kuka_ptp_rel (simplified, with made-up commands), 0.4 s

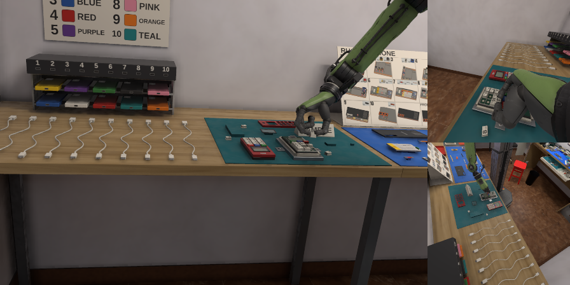R joints -47 52 67 29 88, 195 -495 45, 24 43 -87, 91 -42 4, 3, tips 18 33 107, 18 59 108, 6 44 65, -10 42 58. Torso joints 849. Base. Camera 981 269 355, -50 -81 -31, -86 50 7

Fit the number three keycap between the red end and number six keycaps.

PTP_REL {A1 7.30, A2 -4.85, A3 -11.31, A4 12.28, A5 -6.21}
GRIP(0.3)
